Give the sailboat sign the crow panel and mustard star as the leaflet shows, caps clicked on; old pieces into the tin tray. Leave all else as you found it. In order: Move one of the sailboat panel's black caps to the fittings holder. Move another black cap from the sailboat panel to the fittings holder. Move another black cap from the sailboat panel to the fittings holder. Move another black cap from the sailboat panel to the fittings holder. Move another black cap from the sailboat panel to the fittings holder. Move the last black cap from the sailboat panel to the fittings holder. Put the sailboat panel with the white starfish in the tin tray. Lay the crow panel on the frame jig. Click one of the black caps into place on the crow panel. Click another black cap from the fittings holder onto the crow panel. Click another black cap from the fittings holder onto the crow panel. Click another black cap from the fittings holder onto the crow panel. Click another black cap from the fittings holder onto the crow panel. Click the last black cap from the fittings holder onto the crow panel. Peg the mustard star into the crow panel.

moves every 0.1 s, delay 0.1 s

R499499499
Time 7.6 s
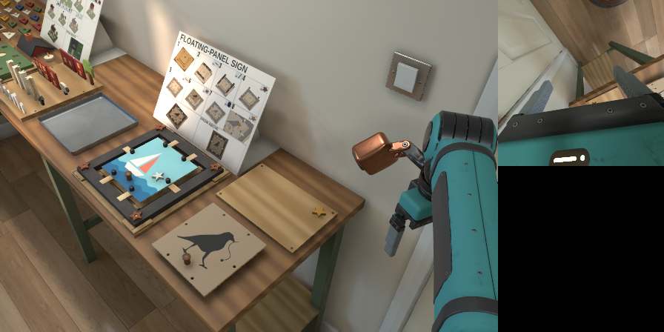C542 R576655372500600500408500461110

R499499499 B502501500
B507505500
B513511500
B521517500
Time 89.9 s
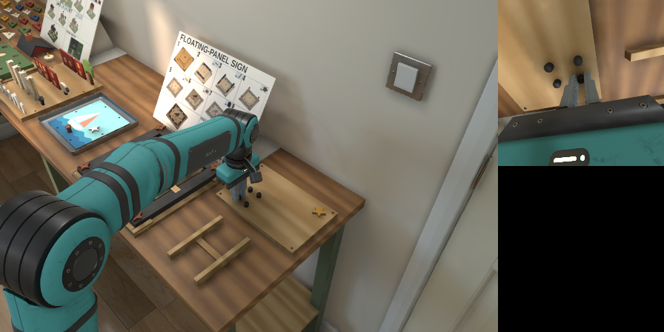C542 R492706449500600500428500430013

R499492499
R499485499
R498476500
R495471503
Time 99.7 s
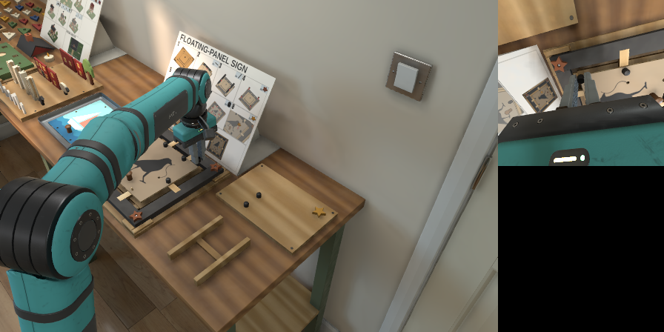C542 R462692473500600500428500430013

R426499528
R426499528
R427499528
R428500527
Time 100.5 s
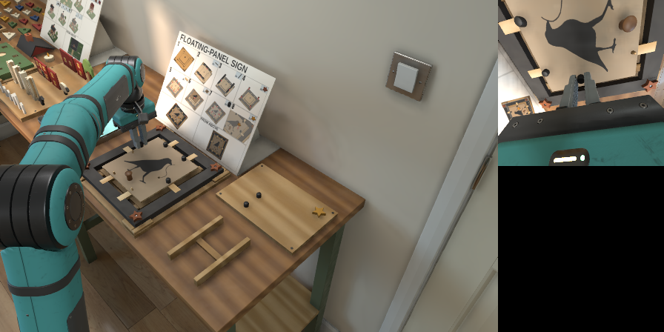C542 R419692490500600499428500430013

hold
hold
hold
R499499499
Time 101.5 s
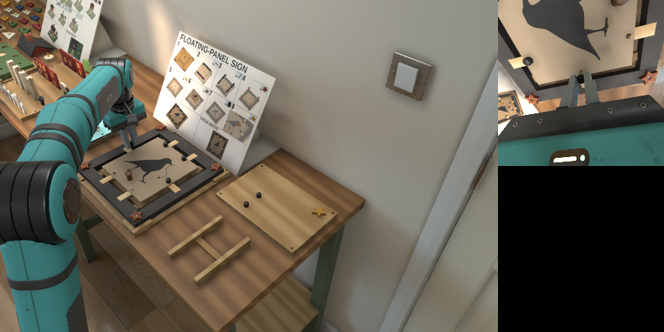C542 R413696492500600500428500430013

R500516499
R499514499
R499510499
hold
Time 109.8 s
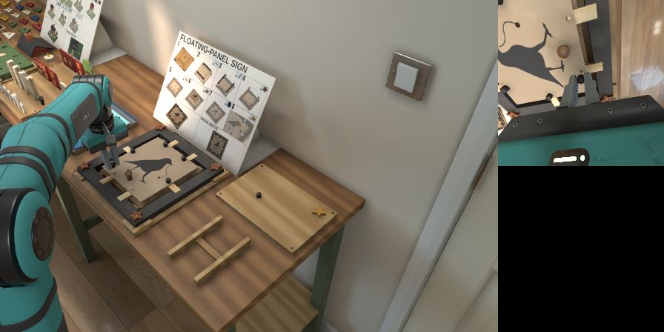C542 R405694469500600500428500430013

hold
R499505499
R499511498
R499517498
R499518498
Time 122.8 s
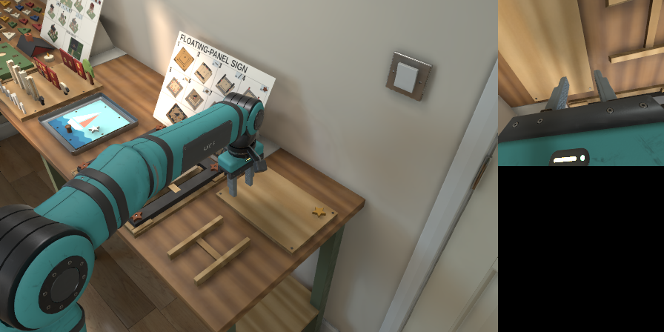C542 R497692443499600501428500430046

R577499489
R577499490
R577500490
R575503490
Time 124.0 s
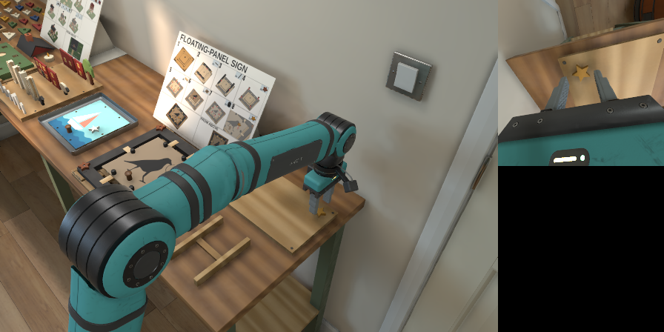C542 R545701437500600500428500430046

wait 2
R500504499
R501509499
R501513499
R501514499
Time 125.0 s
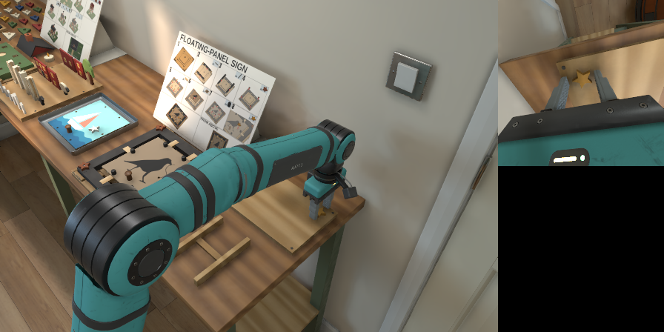C542 R546706436500600500428500430046

R500499499500500500481
hold
hold
hold
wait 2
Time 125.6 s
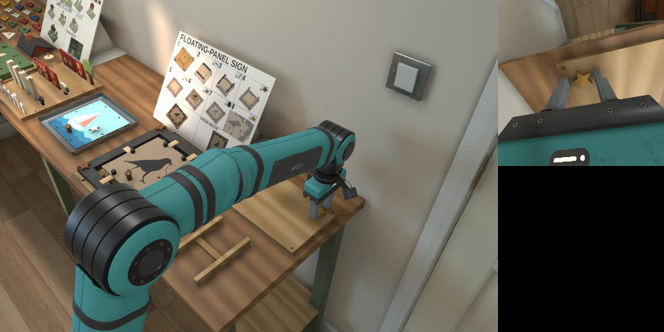C542 R546707436500600500428500430046

hold
hold
hold
R499498499500500500493
R499498499500500500504
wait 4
R500493499
R499487499
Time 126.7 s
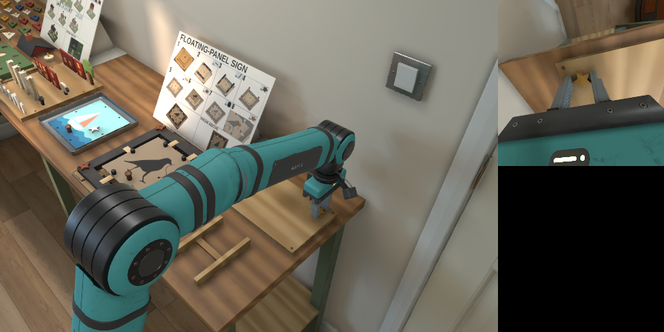C542 R546707436500600500428500430033

R499479499
R495473500
R485466503
R472461506
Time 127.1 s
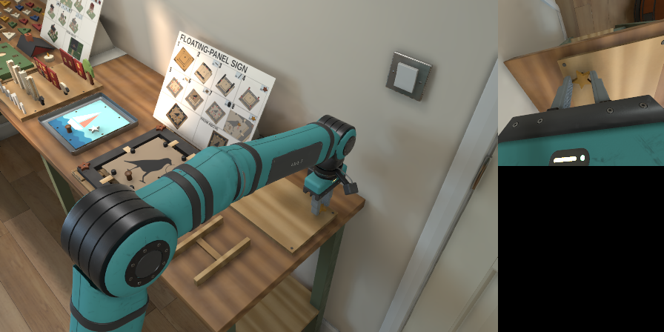C542 R545702437500600500428500430033

R455465511
R440474514
R431486517
R426493518
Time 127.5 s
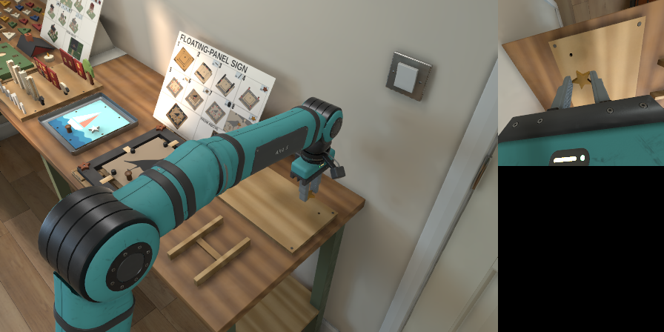C542 R535692439500600500428500430033

R425497518
R424498518
R424498518
R424499518
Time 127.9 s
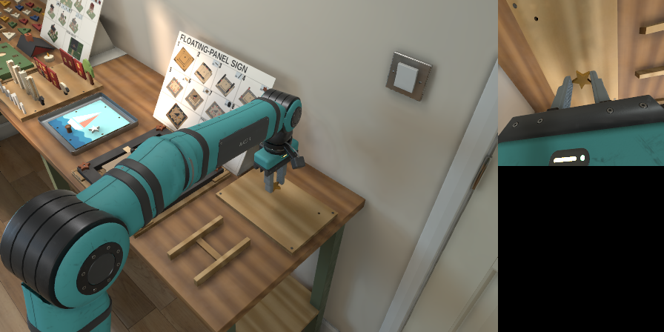C542 R513691445500600500428500430033

R423498518
R423499518
R423499518
R424499518
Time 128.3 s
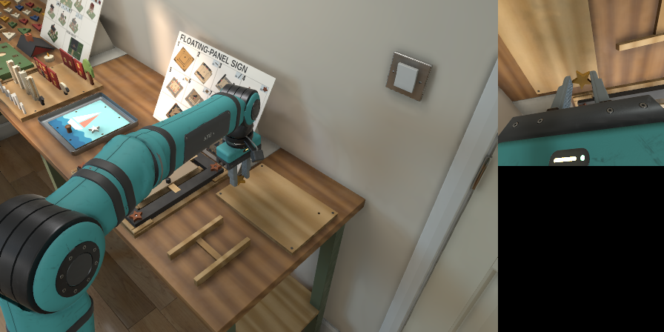C542 R490691451501600500428500430033

R424499518
R424499518
R424499518
R424500518
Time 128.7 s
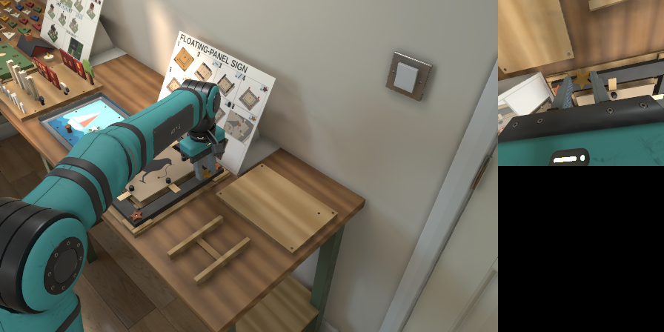C542 R468691457501600500428500430033

R426504518
R431509517
R447515513
R464518508
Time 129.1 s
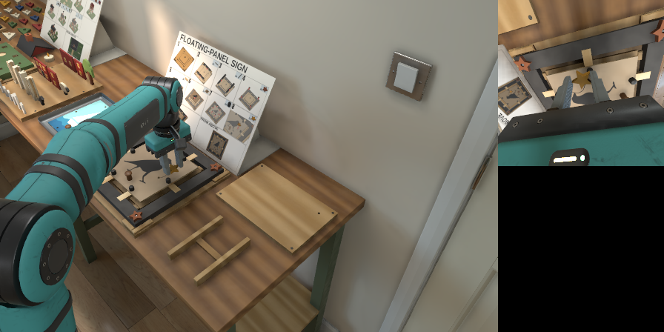C542 R446692463501600500428500430033

R481514504
hold
hold
hold
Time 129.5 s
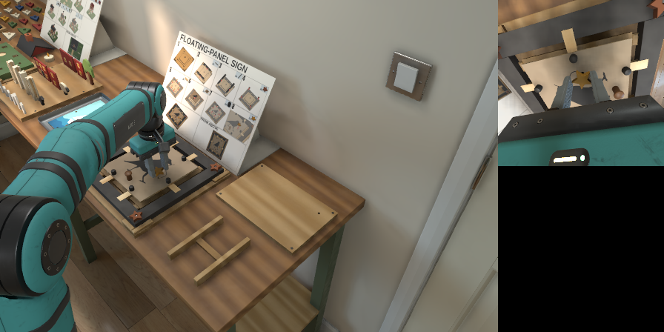C542 R437697465500600500428500430033

hold
hold
R500501499500501500500
R501503498500502500500
R501505498
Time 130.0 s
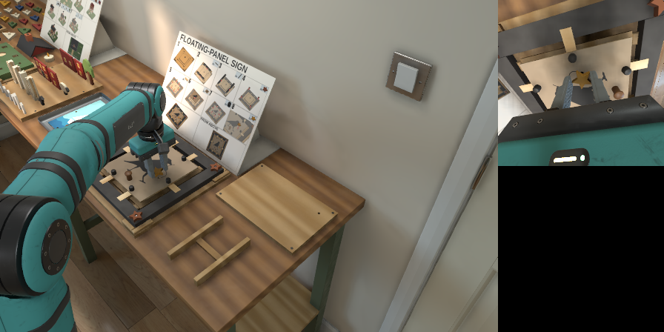C542 R437697465500600500428500431033

R500506498500502500500
R500506499
R499506499
R500506499
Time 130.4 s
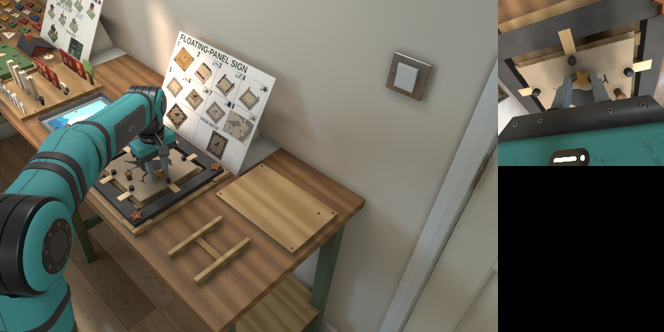C542 R437699465500600500427500432033

R500505499
R500503499
hold
hold
R499501499500500500513
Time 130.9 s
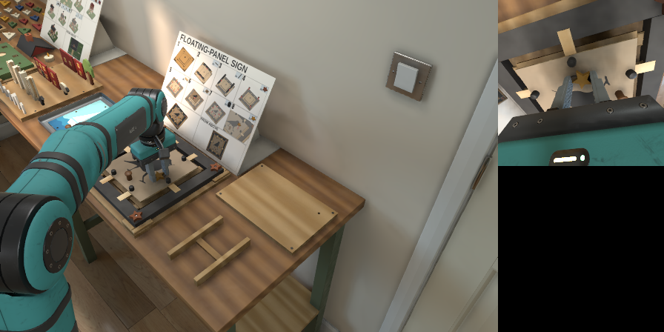C542 R437701465500600500427500432033

hold
hold
hold
hold
hold
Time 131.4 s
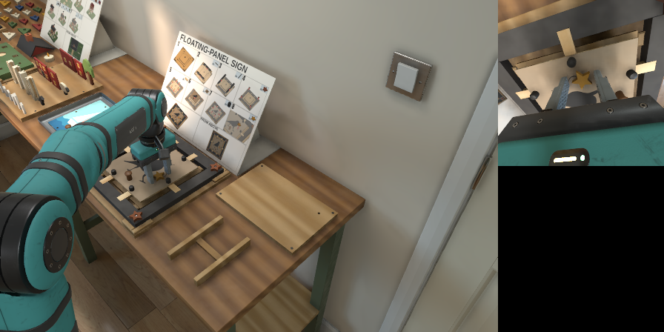C542 R437701465500600500427500432046

R500493499
R500485499
R499471498
R499458494500500500527
R498450483
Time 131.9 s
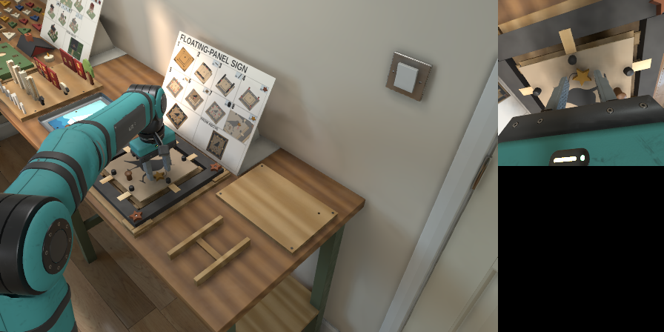C542 R437697465500600500427500432047

R497447470500500500540
R496453455501500500537
R495461444
R494470438500500500500
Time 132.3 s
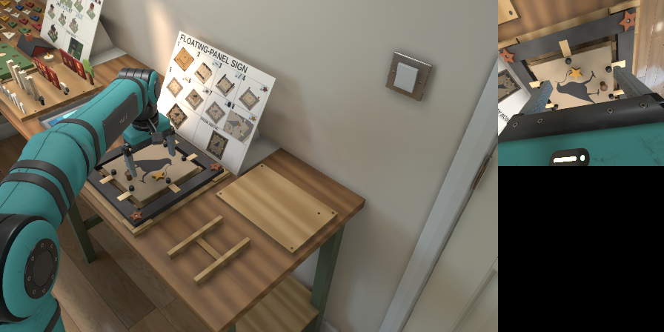C542 R436682457500600500427500432110

R494475438
R495481448
R496486461
R497492477
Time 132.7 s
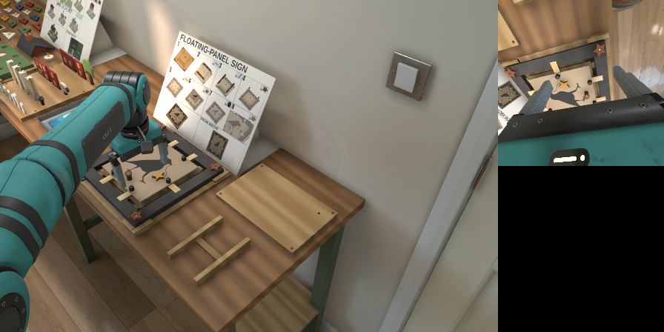C542 R434675439500600501427500432110

R498496488
hold
R500498497
hold
hold
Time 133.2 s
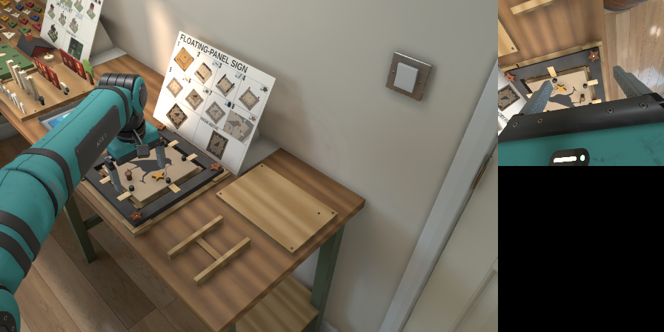C542 R434674435500600500427500432110

hold
hold
hold
hold
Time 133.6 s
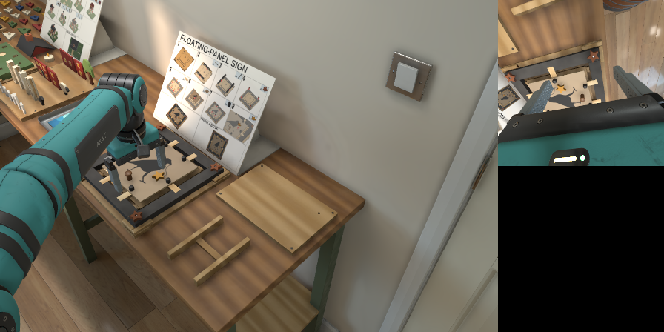C542 R434674435500600500427500432110

hold
hold
hold
hold
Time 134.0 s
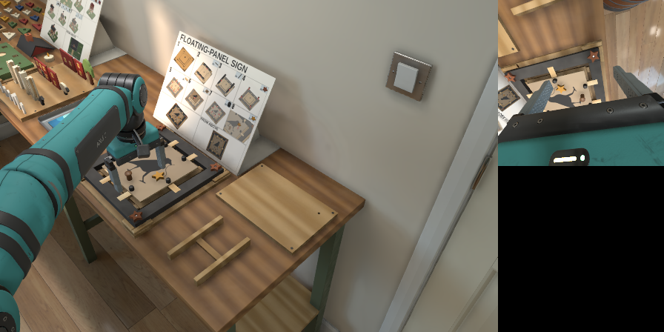C542 R434674435500600500427500432110

done
